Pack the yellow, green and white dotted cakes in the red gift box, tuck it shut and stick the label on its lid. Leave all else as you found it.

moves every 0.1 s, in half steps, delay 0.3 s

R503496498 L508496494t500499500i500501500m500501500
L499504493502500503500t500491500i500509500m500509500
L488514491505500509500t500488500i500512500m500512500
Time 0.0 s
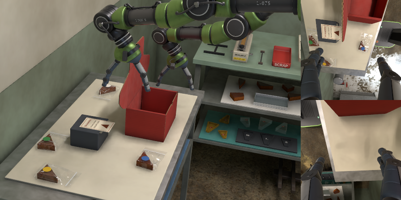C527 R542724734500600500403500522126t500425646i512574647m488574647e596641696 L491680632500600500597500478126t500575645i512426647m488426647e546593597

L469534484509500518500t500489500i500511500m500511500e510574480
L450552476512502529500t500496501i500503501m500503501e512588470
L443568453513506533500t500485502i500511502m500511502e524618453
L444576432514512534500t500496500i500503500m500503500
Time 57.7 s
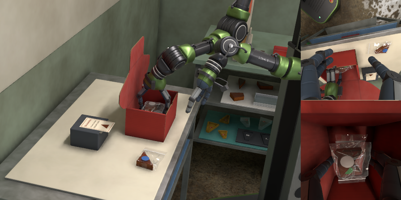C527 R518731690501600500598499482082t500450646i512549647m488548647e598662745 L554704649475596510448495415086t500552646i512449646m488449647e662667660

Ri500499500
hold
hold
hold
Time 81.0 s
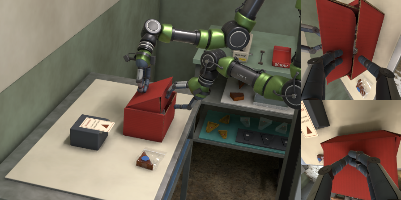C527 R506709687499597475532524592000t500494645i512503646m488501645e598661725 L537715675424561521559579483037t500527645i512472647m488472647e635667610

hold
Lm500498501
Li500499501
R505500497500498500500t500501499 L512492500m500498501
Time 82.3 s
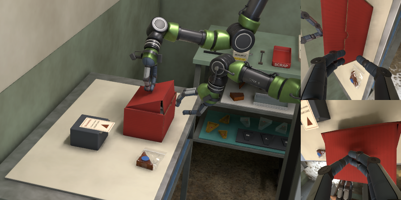C527 R513705684500597475531524592000t500494644i512503646m488503646e603663725 L544715661427564523563577487025t500521645i512480647m488479647e646664603

R519548497 L353512443513518525500
R512540498 L347508461510526531500
R510532497 L343504471505530534500
R506524499i500499500 L344500480502532533500
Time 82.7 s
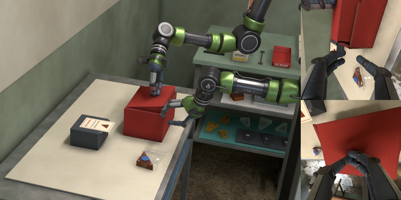C527 R518711682500597475531524592000t500494645i512503646m488502646e609665725 L528718645425558531559580494026t500522645i512479647m488478647e646665614

R506518499 L351498485498532530500
Rm500499499 L365496489495528528500
L387496493495524523500
R504508498 L413496495493518517500
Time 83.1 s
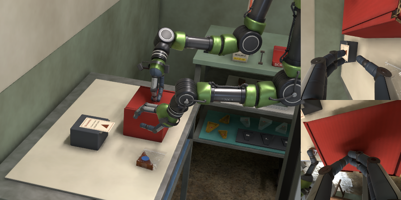C527 R519716682500597475531524592000t500494645i512502645m488503646e610665725 L503719641422543545543589488026t500522645i512479647m488478647e627668618

Rt500501499i500501501 L441496496495512512500
hold
hold
hold
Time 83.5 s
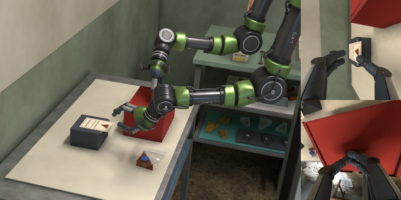C527 R519716682499597475531524592000t500494645i512501645m488503646e611665725 L485718640424535555530594481026t500522645i512479647m488478647e608666617

L500500500
hold
Rm500499500
R502504499i500502502 L502502499
R502490499 L501520502
R501470502i500502501 L499540503
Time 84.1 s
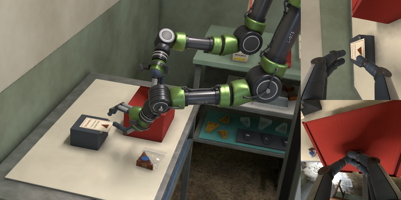C527 R520716682499597475531524592000t500493644i512501644m488503646e611665725 L482718640424534555528594480026t500522645i512479647m488478647e604665617

R495446516498498501500t500501499i500502501 L497558506
R487426539497498504500 L492562511t500496500i500504500m500505500
R476428570499498507500 L484548516t500495500i500505500
R468440592498498508500t500501500 L476530520i500505500m500506500
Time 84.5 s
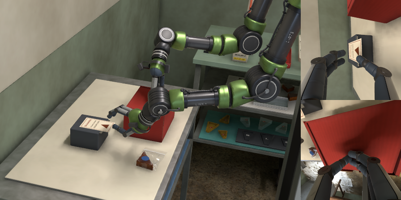C527 R520714682500597475531524592000t500493644i512503646m488502646e611665725 L482722640424534555528594480026t500522645i512479647m488478647e603665617

R463454604499496510500 L479512516t500495500i500505500m500506500
R464464601499496510500i500499500 L487504509t500495500i500505500m500506500
R471472584 L496500505t500495500i500505500m500506500
R480478563501498506500 Lt500495500i500505500m500506500
